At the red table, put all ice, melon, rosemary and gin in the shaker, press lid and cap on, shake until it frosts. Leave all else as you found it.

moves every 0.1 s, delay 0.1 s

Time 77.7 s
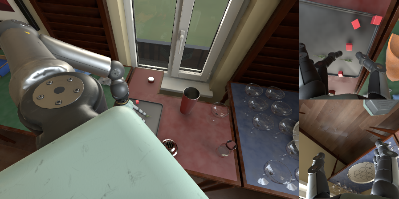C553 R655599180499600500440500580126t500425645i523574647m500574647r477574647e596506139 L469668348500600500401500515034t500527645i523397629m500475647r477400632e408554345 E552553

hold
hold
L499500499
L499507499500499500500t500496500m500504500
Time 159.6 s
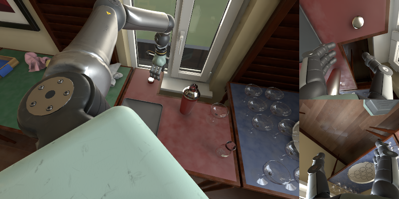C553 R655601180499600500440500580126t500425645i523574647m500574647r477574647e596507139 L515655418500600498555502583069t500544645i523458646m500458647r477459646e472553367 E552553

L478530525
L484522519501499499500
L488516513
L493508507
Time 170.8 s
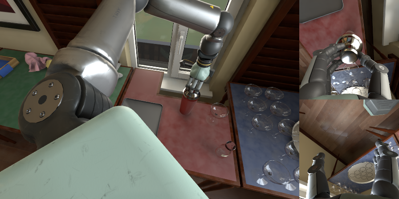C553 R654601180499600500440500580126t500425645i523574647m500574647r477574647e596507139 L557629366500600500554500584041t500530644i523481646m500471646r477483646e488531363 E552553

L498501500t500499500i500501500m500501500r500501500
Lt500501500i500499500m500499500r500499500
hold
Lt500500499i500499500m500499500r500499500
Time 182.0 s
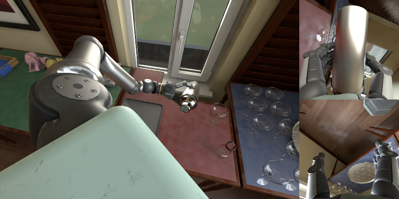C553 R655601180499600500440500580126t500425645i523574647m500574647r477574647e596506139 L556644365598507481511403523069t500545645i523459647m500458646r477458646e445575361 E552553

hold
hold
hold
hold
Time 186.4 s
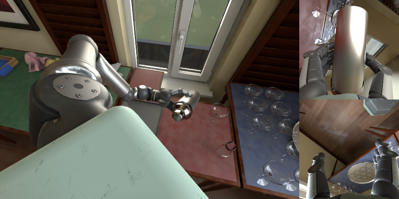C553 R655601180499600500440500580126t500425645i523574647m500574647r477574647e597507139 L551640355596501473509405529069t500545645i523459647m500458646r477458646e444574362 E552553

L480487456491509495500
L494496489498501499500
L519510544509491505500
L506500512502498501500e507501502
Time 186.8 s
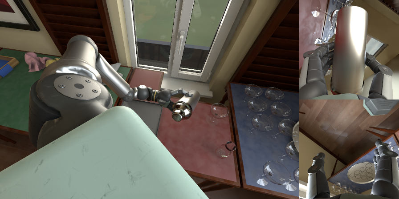C553 R655601180499600500440500580126t500425645i523574647m500574647r477574647e597507139 L551640355597501474509405529069t500545645i523459647m500458646r477458646e444574361 E552553

L479487455491509495500e491497498
L493496488498502499500
L519510546510491505500
L506501512502498501500
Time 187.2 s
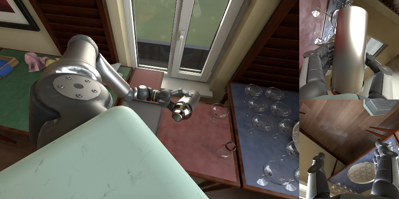C553 R655601180499600500440500580126t500425645i523574647m500574647r477574647e597507139 L551640355596501474509405529069t500545645i523459647m500458646r477458646e444574362 E552553

L480487454491509495500
L493496489498501499500e499499500
L518510544509491504500
L506500512503498500500
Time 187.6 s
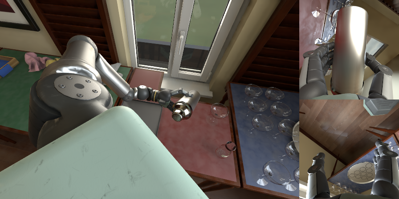C553 R655601180499600500440500580126t500425645i523574647m500574647r477574647e597507139 L551640356597501474509405529069t500545645i523459647m500458646r477458646e445574362 E552553

L480487454491509496500
L493496488498502500500
L519510546509491504500e516503504
L506501514502498500500e505502501
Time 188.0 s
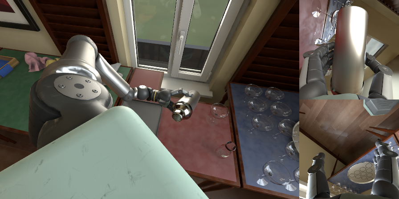C553 R655601180499600500440500580126t500425645i523574647m500574647r477574647e596507139 L549640351596500471509405531069t500545645i523459647m500458646r477458646e441574361 E552553

L480487454491509495500e484499495
L490495481497503499500
L519509544510491505500
L509502518504497501500
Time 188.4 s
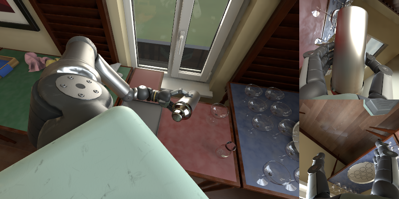C553 R655601180499600500440500580126t500425645i523574647m500574647r477574647e597507139 L550640354596501473509405529069t500545645i523459647m500458646r477458646e442575361 E552553

L481486457491509495500
L490495482496503499500
L518510543509491505500e516502505
L508502517504497501500
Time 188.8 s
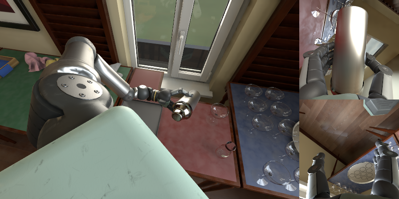C553 R655601180499600500440500580126t500425645i523574647m500574647r477574647e597507139 L550640354596501473509405530069t500545645i523459647m500458646r477458646e442575361 E552553

L481486457491509495500
L489495480496503499500
L521511549510489505500
L526513557511489505500
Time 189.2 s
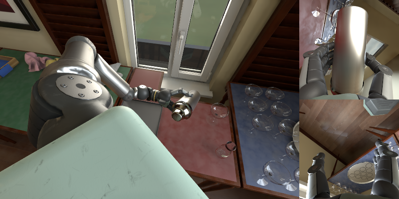C553 R655601180499600500440500580126t500425645i523574647m500574647r477574647e597506139 L551640355596501473509405529069t500545645i523459647m500458646r477458646e442575361 E552553

L513506526505495503500
hold
L498497499
L495496494499501499500
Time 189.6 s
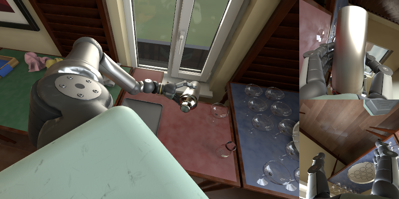C553 R654601180499600499440500580126t500425645i523574647m500574647r477574647e596506138 L556643365598507481511403523069t500545645i523459647m500458646r477458646e443575360 E552553

L480487460493508496500e493496499
L467479429487514493500
L489492477496504498500
L520511545508491504500
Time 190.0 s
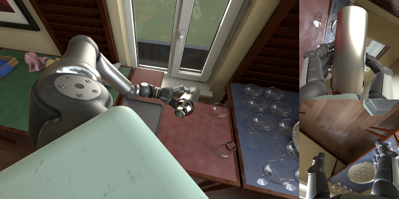C553 R655601180499600500440500580126t500425645i523574647m500574647r477574647e596507139 L547639348595499469510406533069t500545645i523459647m500458646r477458646e440573360 E552553

L510503520503497501500
L481487456491510495500
L490494480497503498500
L517509542509491505500e515504504
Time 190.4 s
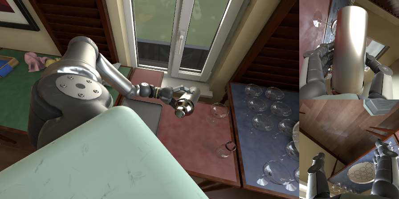C553 R654601180499600499440500580126t500425645i523574647m500574647r477574647e596506138 L548639350595499470509406532069t500545645i523459647m500458646r477458646e439574359 E552553

L508502517503497502500e509500503
L481486457491509495500e491496498
L490495482497503498500
L518509543509491504500
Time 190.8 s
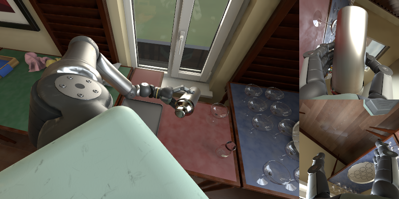C553 R655601180499600499440500580126t500425645i523574647m500574647r477574647e596507138 L547639348595498469509406533069t500545645i523459647m500458646r477458646e439574360 E552553

L509502518504497501500
L479486454491510496500
L489494481496503499500
L519510544509490504500e516504504
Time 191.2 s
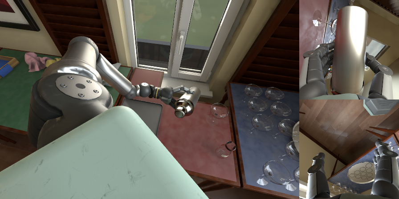C553 R654601180499600499440500580126t500425645i523574647m500574647r477574647e596506138 L547639348595499468510406533069t500545645i523459647m500458646r477458646e439574359 E552553

L508503516503497501500e510502503
L480486455491510496500e490496498
L490495482497503499500
L519510545509490504500
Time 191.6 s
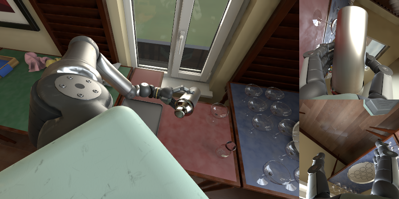C553 R654601180499600499440500580126t500425645i523574647m500574647r477574647e596506138 L547639348595499468510406533069t500545645i523459647m500458646r477458646e439574360 E552553

L509502518503497501500
L480486456491509496500
L490494481497503499500
L518510543509491504500e518503505
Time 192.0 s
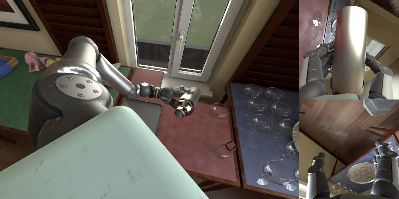C553 R654601180499600499440500580126t500425645i523574647m500574647r477574647e596506138 L547639348595499469510406533069t500545645i523459647m500458646r477458646e439574359 E552553

L508502518504497501500
L480486456491509495500
L490494481496503499500
L519510545509490505500
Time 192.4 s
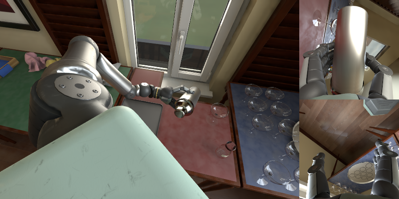C553 R654601180499600499440500580126t500425645i523574647m500574647r477574647e596506138 L547639348595498469509406534069t500545645i523459647m500458646r477458646e439574360 E552553

L508502517504497501500
L480487456492509495500
L490494481497503498500e498498500
L520510545509490505500
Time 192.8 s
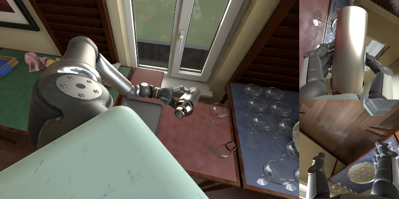C553 R655601180499600499440500580126t500425645i523574647m500574647r477574647e596506138 L547639348595498469509406533069t500545645i523459647m500458646r477458646e439574360 E552553

L509502518503497502500
L480487456491510496500
L490494482497503498500
L519510545509490504500
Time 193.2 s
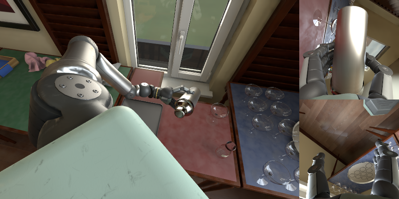C553 R654601180499600499440500580126t500425645i523574647m500574647r477574647e596506138 L547639347595499468510406533069t500545645i523459647m500458646r477458646e439574359 E552553

L508503518503497501500e510502503
L480486455491510495500
L491494481497503499500
L518510543509490505500
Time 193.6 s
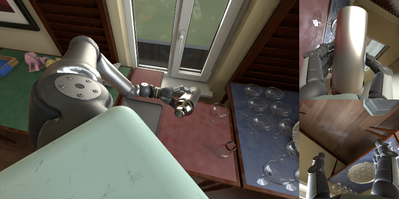C553 R654601180499600499440500580126t500425645i523574647m500574647r477574647e596506138 L547639348595498468509406533069t500545645i523459647m500458646r477458646e439574360 E552553

L508502518503497501500
L479487455491510495500
L490494480497503499500e496499499
L518510543509490505500e517502505
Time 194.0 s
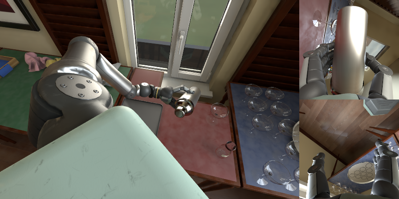C553 R655601180499600499440500580126t500425645i523574647m500574647r477574647e596506138 L548639350595499469509406532069t500545645i523459647m500458646r477458646e439574359 E552553

L508502518503497501500
L479487455491510495500
L490494481497503499500
L518509542509491505500
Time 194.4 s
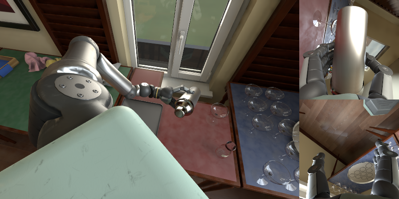C553 R654601180499600499440500580126t500425645i523574647m500574647r477574647e596506138 L547639348595498469509406533069t500545645i523459647m500458646r477458646e439574360 E552553

L508502517503497501500
L480486456491509495500e491497498
L490494480496503499500
L518509543509491504500
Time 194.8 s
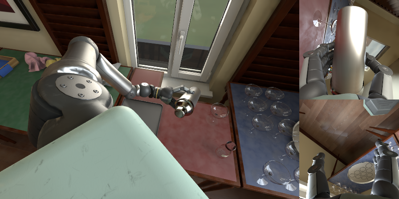C553 R655601180499600499440500580126t500425645i523574647m500574647r477574647e596506138 L547639348595498469509406533069t500545645i523459647m500458646r477458646e440573360 E552553

L507503517504497501500
L480487456491509496500
L490494481496503499500
L518509543509491504500e516504504
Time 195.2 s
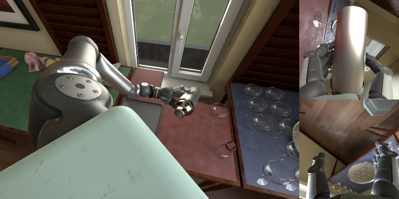C553 R654601180499600499440500580126t500425645i523574647m500574647r477574647e596506138 L547639347595499469510406533069t500545645i523459647m500458646r477458646e439574359 E552553

L508502519504497501500e510502503
L480486455491509495500e489497497
L491495482496503499500e496499499
L520511547510490505500
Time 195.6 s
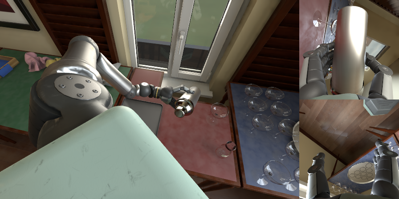C553 R654601180499600499439500580126t500425645i523574647m500574647r477574647e596506138 L547639348595498469509406533069t500545645i523459647m500458646r477458646e440574360 E552553

L526513557511489505500
L512507527
L502501505501498501500
hold
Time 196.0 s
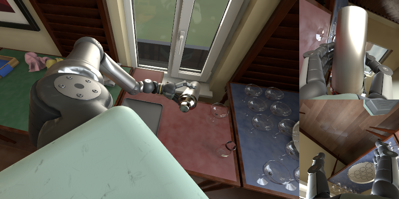C553 R655601180499600499440500580126t500425645i523574647m500574647r477574647e596506138 L556644365598506480511403524069t500545645i523459647m500458646r477458646e444575361 E552553

hold
hold
hold
hold
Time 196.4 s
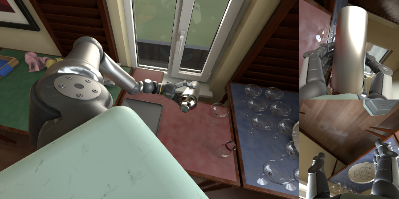C553 R655601180499600500440500580126t500425645i523574647m500574647r477574647e597507139 L556643366598506481511403523069t500545645i523459647m500458646r477458646e445575361 E552553

hold
hold
hold
L478486456491509496500
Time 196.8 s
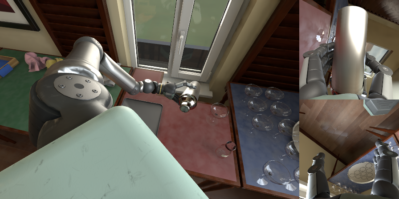C553 R655601180499600500440500580126t500425645i523574647m500574647r477574647e596506139 L556643366598507481511403523069t500545645i523459647m500458646r477458646e445575361 E552553

L464477427486516492500
L489493482497504498500
L520510544509491504500e518504505
L507502513502498501500
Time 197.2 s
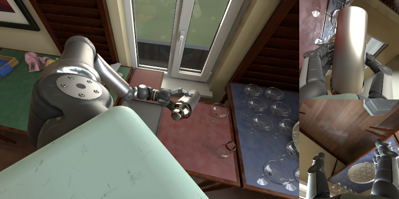C553 R655601180500600500440500580126t500425645i523574647m500574647r477574647e597507140 L551640356596501473509405529069t500545645i523459647m500458646r477458646e443574361 E552553

L480486455491510495500
L493495487498502499500
L518510543509491504500
L505500511502498501500
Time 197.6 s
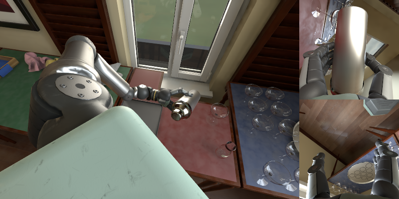C553 R655601180499600500440500580126t500425645i523574647m500574647r477574647e596506139 L551640356596501473509405529069t500545645i523459647m500458646r477458646e442575361 E552553

L479486454490509496500e491496498
L493496488498502499500e499498500
L520510545509491504500t500473495i500518497r500515499e517505504
L505501511502498501500
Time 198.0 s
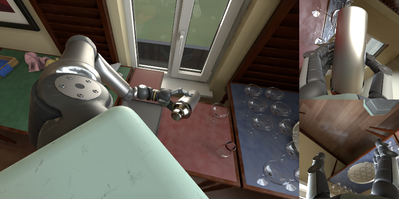C553 R655601180499600500440500580126t500425645i523574647m500574647r477574647e597507139 L551640356596501473509405529069t500545645i523459647m500458646r477458646e443575361 E552553

L479486454491509495500
L493496487498502499500
L519510544509491505500
L506500511502498501500
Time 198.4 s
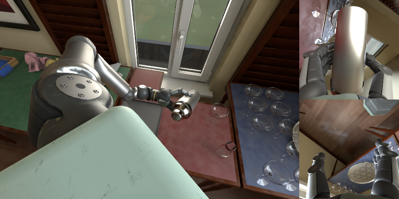C553 R655601180500600500440500580126t500425645i523574647m500574647r477574647e597507139 L551640356596501473509405529069t500544645i523459647m500458646r477458647e442575361 E552553

L479486454491509495500e491497498
L493496487498502499500
L519510545509491504500
L505501510502499501500
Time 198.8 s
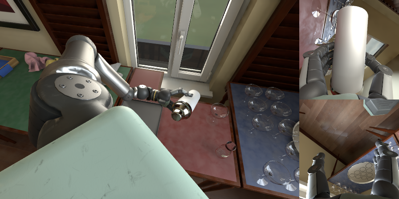C553 R655601180499600500440500580126t500425645i523574647m500574647r477574647e597506139 L551640356596501473509405529069t500544645i523459647m500458646r477458647e443574361 E552553

L479486454491509496500
L493495487498501499500
L519510544509491504500
L506501513502498501500e508502502
